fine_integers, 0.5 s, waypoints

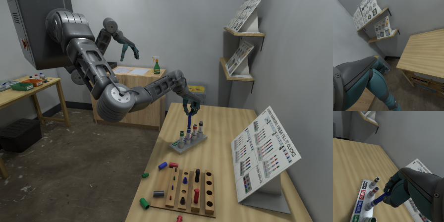R 497 -436 217, -1 -1 -100, 93 -36 -1, 8, tips 16 33 124, 24 56 125, 7 57 125, -10 42 56. L 454 70 421, 0 0 -100, -100 0 0, 96, tips 15 12 123, 21 -106 124, 4 -106 125, -13 -107 122. Camera -189 -1026 669, 59 67 -44, 76 -65 2
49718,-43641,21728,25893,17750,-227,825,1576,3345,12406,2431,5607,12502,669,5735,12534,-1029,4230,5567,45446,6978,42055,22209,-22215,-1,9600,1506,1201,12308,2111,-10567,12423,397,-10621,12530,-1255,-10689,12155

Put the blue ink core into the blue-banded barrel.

49760,-43613,18721,25924,17753,-290,0,1616,4433,12057,2279,5144,12357,596,5160,12322,-1027,4234,5560,45438,6981,42056,22223,-22200,-1,9600,1506,1201,12308,2110,-10567,12423,397,-10620,12530,-1255,-10689,12155
